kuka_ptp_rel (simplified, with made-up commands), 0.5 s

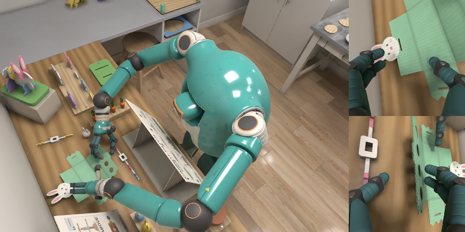R joints 47 42 -40 96 78 -55 12, 501 -43 840, 21 70 -68, 81 26 52, 60, tips 0 -39 145, 12 38 146, -12 38 146. L joints 81 53 -85 87 -104 27 -131, 611 89 859, 47 -49 -73, -84 2 -54, 75, tips 0 47 145, 12 -45 147, -12 -45 147. Torso joints 474. Base. Camera 496 543 1899, -28 -51 -81, -92 38 7

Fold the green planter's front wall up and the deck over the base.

R: PTP_REL {A1 1.06, A2 -1.26, A3 0.60, A4 -3.82, A5 1.91, A6 0.48, A7 -3.70}
L: PTP_REL {A1 -1.37, A2 -1.39, A3 3.46, A4 -2.90, A5 -7.76, A6 5.02, A7 22.76}
L: GRIP(75.7)
